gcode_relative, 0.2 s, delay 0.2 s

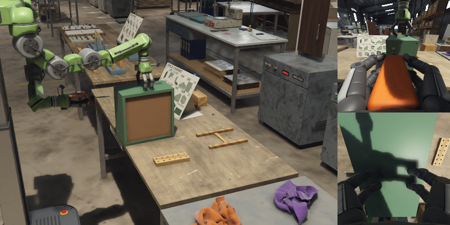R 651 -60 303, 1 0 -100, 9 -100 0, 56, tips 18 -36 136, 18 36 136, -18 36 136, -18 -36 136. L 328 -39 271, 99 10 -4, 10 -100 0, 34, tips 19 26 146, 18 -24 146, -18 -25 146, -18 26 146. Base. Camera 116 -1991 988, 30 87 -39, 94 -33 0

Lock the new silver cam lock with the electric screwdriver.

T1 G91 G1 X0.0 Y0.0 Z0.0 A0.0 B0.0 C0.0 S61.0
T1 M100 (index) 0.0 0.6 -1.0
T1 M100 (ring) 0.0 -1.0 0.1
T2 G91 G1 X7.6 Y0.8 Z-0.6 A0.0 B0.0 C0.0 S19.4
T2 M100 (index) 0.0 0.0 1.0
T2 M100 (middle) 0.0 0.0 1.0
